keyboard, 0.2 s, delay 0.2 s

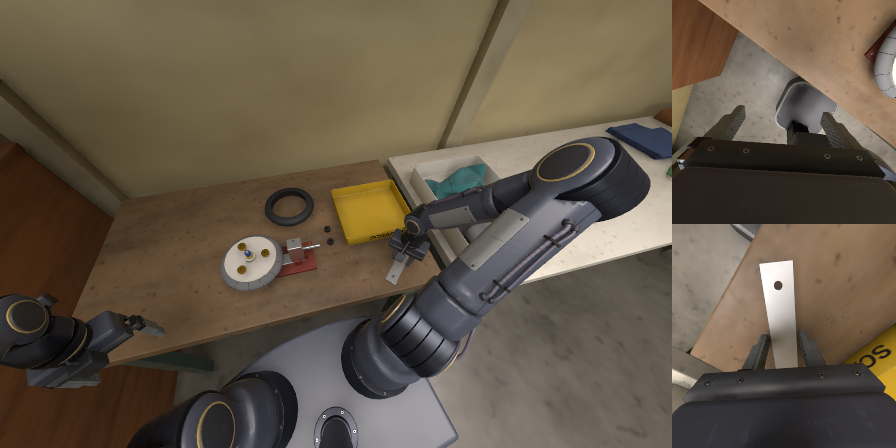R 227 696 364, 0 100 0, -85 0 52, 44. L -419 517 58, 0 100 0, 73 0 68, 110. Base. Camera 1508, 0 80 59, 100 0 0

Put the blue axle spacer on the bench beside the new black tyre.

R> a1 r11 z6
